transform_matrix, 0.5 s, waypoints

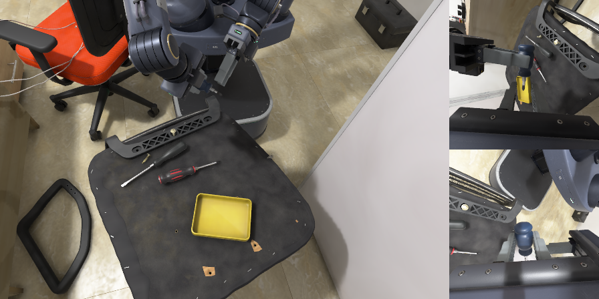R 440 -188 754, -39 42 -82, -57 59 57, 30. L 450 -130 765, 56 -60 -58, -46 36 -81, 26. Camera 943 -277 1275, -48 17 -86, 25 97 6
right matrix: -0.724 -0.567 -0.392 0.440 -0.689 0.593 0.416 -0.188 -0.003 0.572 -0.820 0.754; gripper: 0.030
left matrix: -0.690 -0.461 0.559 0.450 -0.720 0.356 -0.595 -0.130 0.075 -0.813 -0.578 0.765; gripper: 0.026

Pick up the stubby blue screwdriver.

right matrix: -0.724 -0.567 -0.393 0.440 -0.689 0.592 0.417 -0.188 -0.003 0.573 -0.820 0.754; gripper: 0.000
left matrix: -0.690 -0.460 0.559 0.467 -0.720 0.356 -0.595 -0.148 0.074 -0.813 -0.577 0.748
